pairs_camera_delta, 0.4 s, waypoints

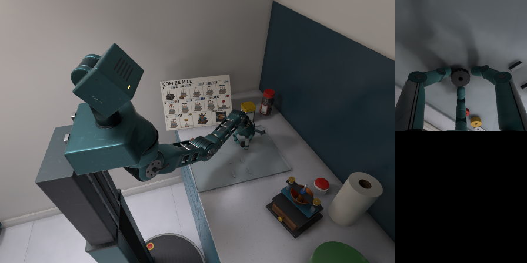R 262 68 1333, 4 73 68, -84 40 -38, 47, tips 0 -32 152, 27 16 152, -27 16 152. Base. Camera 991, -4 -73 -68

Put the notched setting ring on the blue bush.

position x=+0 y=+1 z=+1 rotation rx=+0.1 ry=+0.1 rz=-0.1 grip=-8 thumb thumb_x=+0 thumb_y=+5 thumb_z=+0 index index_x=-3 index_y=-2 index_z=+0 middle middle_x=+3 middle_y=-2 middle_z=+0 | base forward=+0 left=+0 turn_left=+0.0
